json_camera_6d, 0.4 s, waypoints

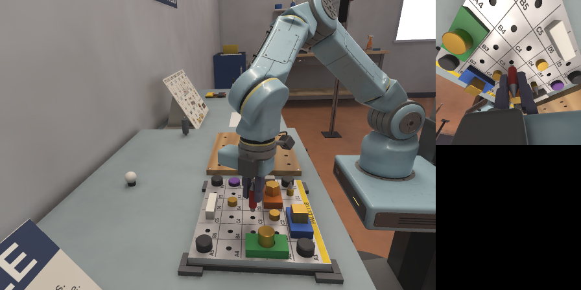R 75 97 519, 4 92 38, -81 -20 56, 14. Base. Camera 359, -5 -92 -38
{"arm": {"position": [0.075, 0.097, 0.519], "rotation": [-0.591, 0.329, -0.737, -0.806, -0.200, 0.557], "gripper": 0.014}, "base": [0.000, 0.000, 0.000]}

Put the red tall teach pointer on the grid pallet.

{"arm": {"position": [0.076, 0.103, 0.522], "rotation": [-0.592, 0.334, -0.734, -0.805, -0.199, 0.559], "gripper": 0.000}, "base": [0.000, 0.000, 0.000]}
